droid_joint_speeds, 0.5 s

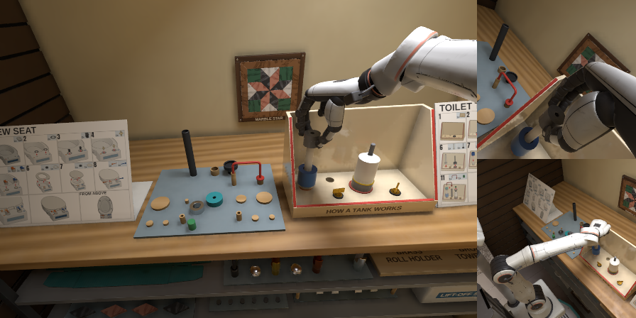R joints 15 -15 112 28 58 -77, 568 16 218, 22 11 -97, 86 45 25, 36, tips 21 37 177, 34 95 178, 9 95 177, -15 61 80, -31 59 72. Torso joints 357. Base. Camera -14 215 531, 84 1 -54, -2 -100 -5

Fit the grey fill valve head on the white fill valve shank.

[-0.25, -0.19, 0.16, -0.48, -0.52, 1.13, 0.84, 0.000, 0.000, 0.000, 0.000, 0.000, 0.000, 0.000, 0.000, 0.000, 0.000, 0.000, 0.000, 0.000, 0.000, 0.000, 0.000, 0.000, 0.000, 0.000]
